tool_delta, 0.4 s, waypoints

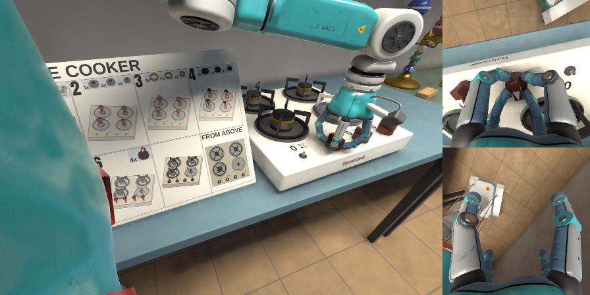R 407 -9 -234, 0 100 1, 15 1 -99, 126, tips 0 -73 123, 72 0 123, 0 72 123, -72 0 123. L 260 258 354, 0 100 -1, -58 -1 -82, 26, tips 0 20 121, 19 0 121, 0 -20 121, -20 0 121. Base. Head 52 38. Camera 338, 0 61 79, 100 0 0

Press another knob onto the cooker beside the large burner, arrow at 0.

R500500500 L500501509500500501485t500471479i461499466m500540467r539499468 B500500500 E499500
